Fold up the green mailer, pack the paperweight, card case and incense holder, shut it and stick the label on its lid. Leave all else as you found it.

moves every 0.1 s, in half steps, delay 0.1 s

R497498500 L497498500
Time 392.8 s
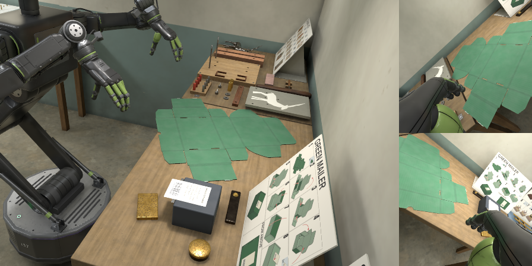C533 R441625480500600500594499467096t515488623i521606624m504606625r487607622l472604602e371603433 L474617575501600500406500533096t515512623i521394624m504394625r487393622l472396602e441603652

R497492500 L497492500
R497478500e502482501 L497478500e501482498
R500462500e500464500 L498462499e501464498
R500452500e502456501 L498452499e501456498
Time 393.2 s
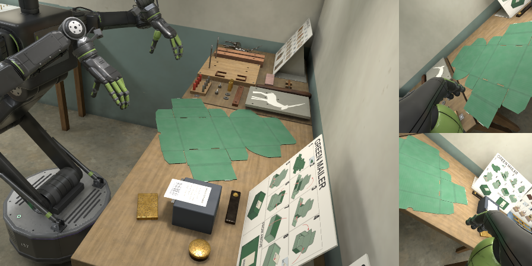C533 R441620480500600500594499467096t515488623i521606624m504606625r487607622l472604602e371599433 L474613575500600500406500533096t515512623i521394624m504394625r487393622l472396602e441598651

R497456500e502462501 L497456500e501460498
R497466500e500466500 L499464502e500466500
R497482500e498478499 L499480502e499478502
L497494500
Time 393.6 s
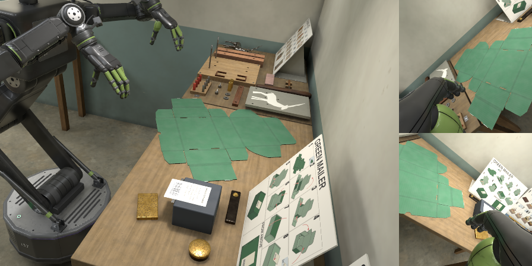C533 R441613480500600500594500467096t515488623i521606624m504606625r487607622l472604602e371592433 L474606575500600500406500533096t515512623i521394624m504394625r487393622l472396602e441592651

hold
hold
hold
hold
B506500503
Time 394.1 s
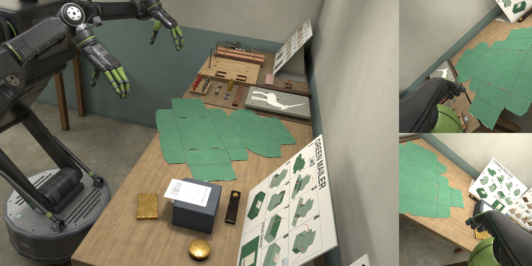C533 R441613480500600500594500467096t515488623i521606624m504606625r487607622l472604602e371591433 L474606575500600500406500533096t515512623i521394624m504394625r487393622l472396602e441591652

B518499510
B531499518
B540499523
B543499524
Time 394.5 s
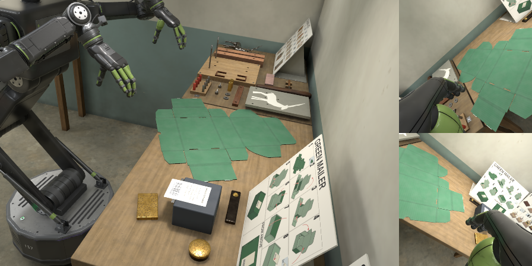C533 R448612480501600499595499470096t515488623i521606624m504606625r487607622l472604602e381591431 L478605577501600500405501530096t515512623i521394624m504394625r487393622l472396602e445591652

B540498522
B531499517
B517500510
hold
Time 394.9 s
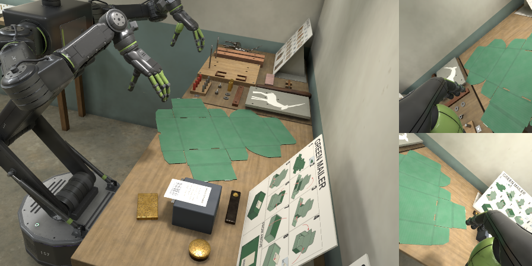C533 R472614481500600500597500476096t515488623i521606624m504606625r487607622l472604602e406591428 L496607578500600501403499524096t515512623i521394624m504394625r487393622l472396602e455591652

hold
hold
hold
hold
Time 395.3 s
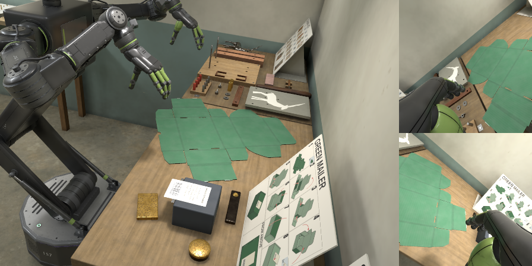C533 R471612482501600499597499477096t515488623i521606624m504606625r487607622l472604602e407591427 L494605580501600500403501523096t515512623i521394624m504394625r487393622l472396602e455591653

hold
L497498500
hold
hold
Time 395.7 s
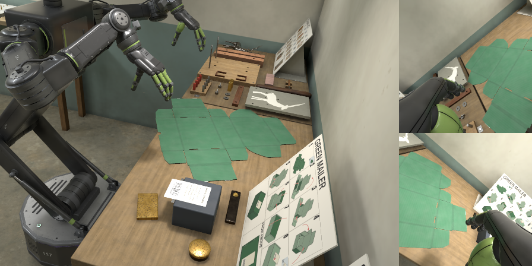C533 R473613481500600500597500477096t515488623i521606624m504606625r487607622l472604602e407591428 L496606579500600501403500523096t515512623i521394624m504394625r487393622l472396602e456591652

hold
R500500500
R500502503503500502500
R498504509508498503500
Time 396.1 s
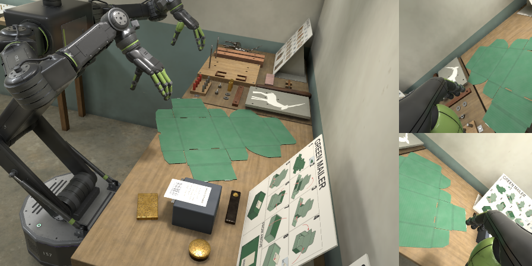C533 R472613481500600500597500477096t515488623i521606624m504606625r487607622l472604602e407592428 L496606580500600500403500523096t515512623i521394624m504394625r487393622l472396602e456591652

R497508515511498505500
R495512521517498507500
R495514526523498509500
R496514532528498513500e502510501
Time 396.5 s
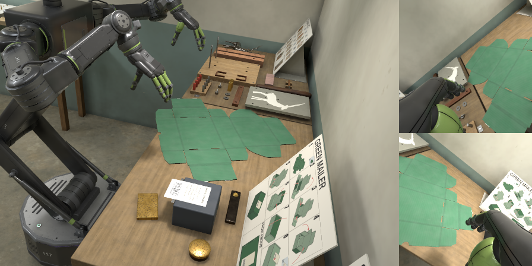C533 R472616486495599511597507479096t515488623i521606624m504606625r487607622l472604602e408594428 L496606580500600500403500523096t515512623i521394624m504394625r487393622l472396602e456591652

R497516538533496516500e502512501
R494512542537498517500e498516499
R493508547544500518500e499516502
R496504549550502519500e497522500
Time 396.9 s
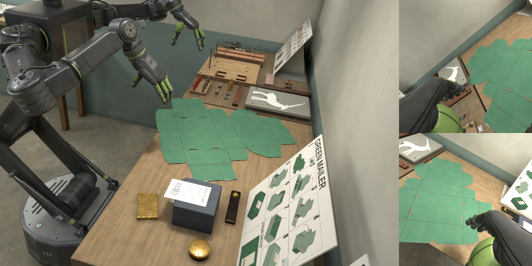C533 R471619495483592536596524485096t515488623i521606624m504606625r487607622l472604602e408597428 L496606579500600500403500524096t515512623i521394624m504394625r487393622l472396602e455591652

R501498550555506523500e500526503
R503488550558508525500e500528503
R507476548563512526500e499530504
R516466539569518528500e494530501
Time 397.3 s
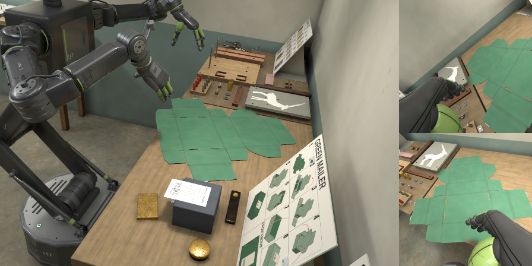C533 R471617508471564571589545496096t515488623i521606624m504606625r487607622l472604602e408603429 L496606580500600501403500523096t515512623i521394624m504394625r487393622l472396602e455591652

R527456527575522530500e492534501
R541452512575526533500e495534504
R554446495578532535500e492532504
R568446475582538540500e490534503
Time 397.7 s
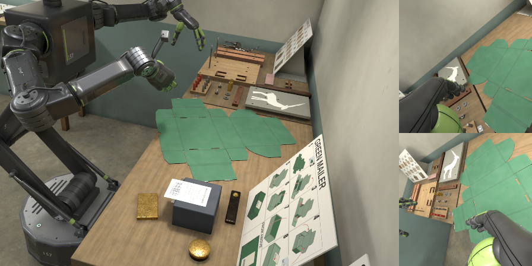C533 R479605514478509597577563512096t515488623i521606624m504606625r487607622l472604602e406610429 L496606580500600500403500523096t515512623i521394624m504394625r487393622l472396602e456591652

R579444456586542548500e492530504
R587442442592546560500e494528505
R581442443592542570500e498514503
R565450456588532572500
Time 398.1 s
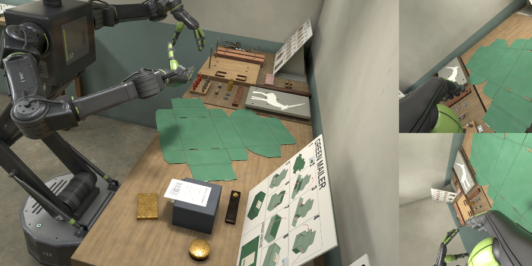C533 R496592505512451586560573533096t515488623i521606624m504606625r487607622l472604602e405615430 L496606579500600500403500523096t515512623i521394624m504394625r487393622l472396602e456591652

R547458470582522570500
R537466480578514567500
R530474482577510564500
R527484483580508564500
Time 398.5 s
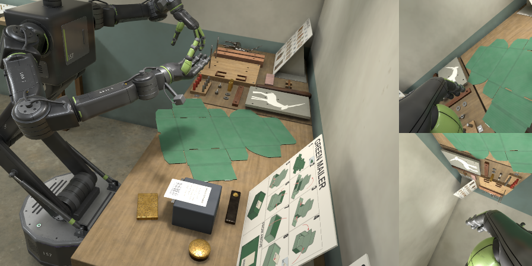C533 R510582495559429538531564571096t515488623i521606624m504606625r487607622l472604602e405614430 L496606580500600501403500523096t515512623i521394624m504394625r487393622l472396602e456591652

R526488485582508565500
R521488488584510561500
R516486492585514557500e518480506
R509484494581516552500
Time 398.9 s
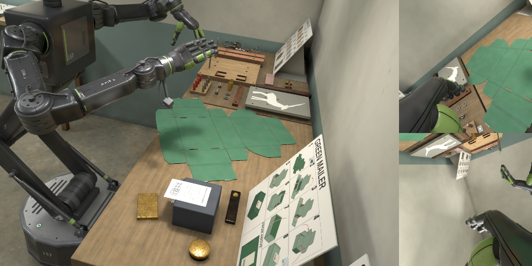C533 R518580490589456494516519597096t515488623i521606624m504606625r487607622l472604602e408610430 L496606579500600501403500523096t515512623i521394624m504394625r487393622l472396602e456591652

R501482498573518546500
R496488502567518544500e523470509
R493494500562520541500e521466508
R490506493558524540500
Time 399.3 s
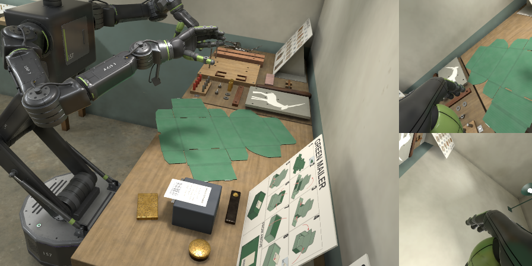C533 R519579488594507467533467588096t515488623i521606624m504606625r487607622l472604602e414603432 L496606580500600501403500523096t515512623i521394624m504394625r487393622l472396602e456591652

R489520482556528541500e517482510
R491530468554532542500e518490513
R494542458550534544500e515498511
R490552453547534547500e515508513
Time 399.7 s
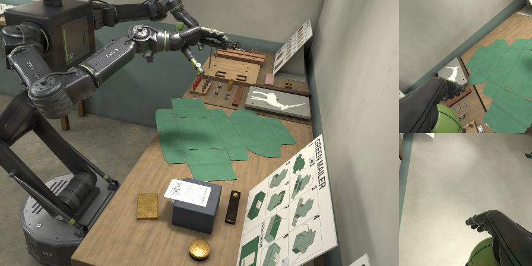C533 R517587483577550460563450559096t515488623i521606624m504606625r487607622l472604602e417601435 L496606580500600500403500524096t515512623i521394624m504394625r487393622l472396602e456591652

R483556455545532548500e512510511
R478560462540530547500e510512510
R472558470536528546500e514520515
R467550478534524545500e512518514
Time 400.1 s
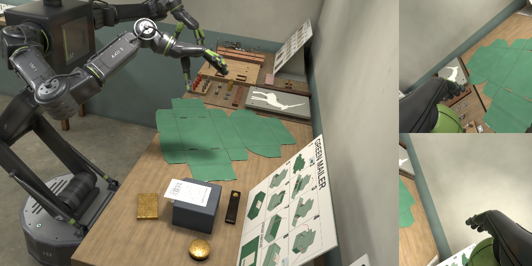C533 R513600475548581467587461529096t515488623i521606624m504606625r487607622l472604602e419603436 L496606580500600501403500523096t515512623i521394624m504394625r487393622l472396602e456591652

R463546486530520540500e509514512
R464538491526516536500e507508508
R465532494522514534500e507506508
R467524498520512530500e507512510
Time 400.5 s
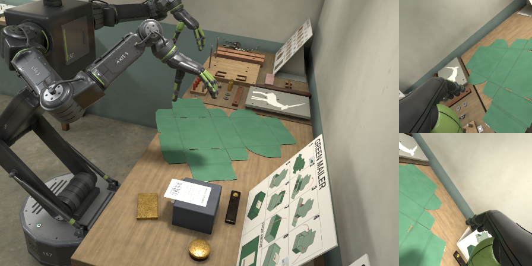C533 R504612472512598486599489506096t515488623i521606624m504606625r487607622l472604602e421607439 L496606580500600501403500523096t515512623i521394624m504394625r487393622l472396602e456591652

R470518500517508525500
R474516501512506521500
R480510500510504517500
R484504501507502510500
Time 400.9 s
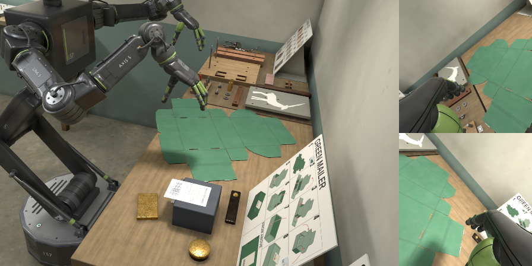C533 R497617473493600498600507499096t515488623i521606624m504606625r487607622l472604602e421608440 L496606580500600500403500523096t515512623i521394624m504394625r487393622l472396602e455591652

R490502500504502505500
hold
hold
hold
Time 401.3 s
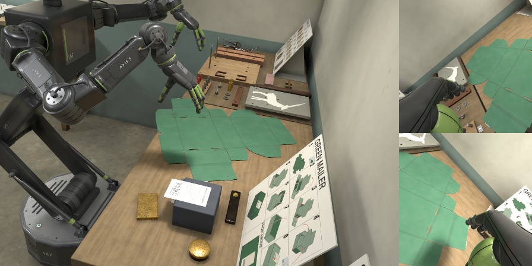C533 R495617473490599500599510499096t515488623i521606624m504606625r487607622l472604602e421608440 L496606580500600500403500523096t515512623i521394624m504394625r487393622l472396602e455591652

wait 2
R497496500
R496494499
hold
R497498500
hold
